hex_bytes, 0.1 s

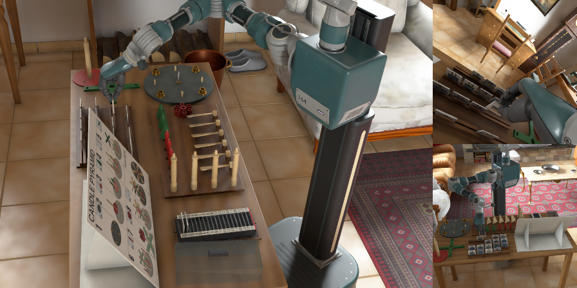R -281 1022 1485, -7 100 -1, -99 -7 -14, 0, tips 15 41 124, 24 54 125, 7 55 125, -9 40 61, -21 40 56. Base. Camera 1155, 3 63 78, 100 -5 0

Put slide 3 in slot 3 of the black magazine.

94D7A37A1800800800FFF8008008008008008008008008008008008007FE7FD7F3800800800
